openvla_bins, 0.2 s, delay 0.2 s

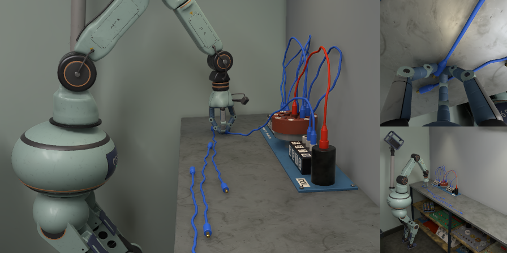R 115 15 1561, 5 97 25, -84 18 -51, 6, tips 0 -22 144, 5 3 145, -5 2 145. Base. Camera 432, -5 -97 -25

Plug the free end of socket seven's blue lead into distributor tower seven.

128 128 128 128 128 128 53 128 122 133 133 131 138 122 131 138 128 128 128
